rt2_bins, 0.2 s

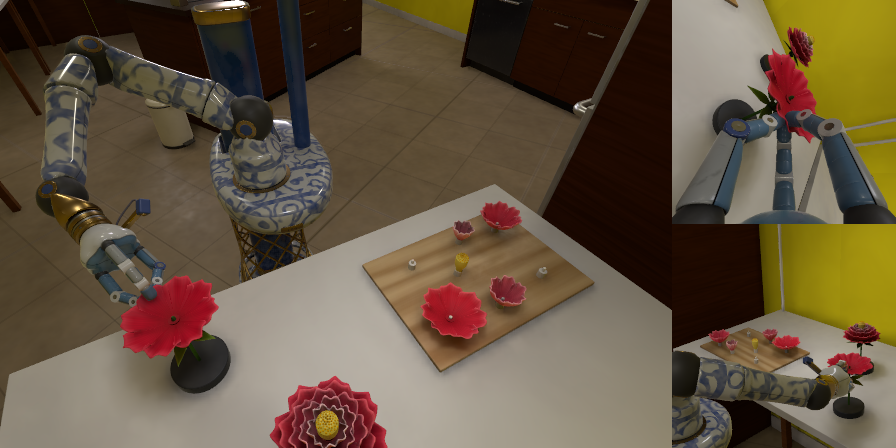R 488 -238 159, 82 49 -30, 57 -70 43, 0, tips 0 -7 145, 9 5 146, -5 3 146. Base. Camera 902 -59 619, -69 22 -69, 33 94 -3

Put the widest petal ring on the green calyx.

0 128 128 124 128 128 128 255 128 128 128 128 128 128 128 128 128 128 128 128
